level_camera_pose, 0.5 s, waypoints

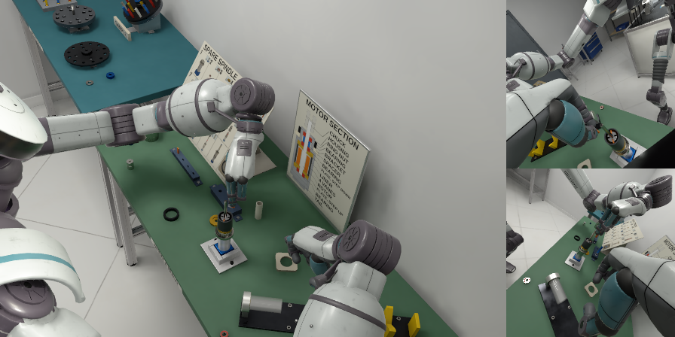R 178 924 612, 0 100 0, -50 -1 87, 27, tips 24 25 133, 25 91 135, 9 54 93. L 14 905 809, -3 99 -11, 3 11 99, 0, tips 21 -49 153, 25 -67 155, 9 -55 79. Base. Camera 1143, 5 70 71, 100 -7 0
R544731403500600500450499587027t500500500i500500500m500500500 L503726452497599489503511599000t500500500i500500500m500500500 B500500500

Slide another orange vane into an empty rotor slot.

R544731403500600500450499587028 L503734452497599489503511599000t501493497i502509497
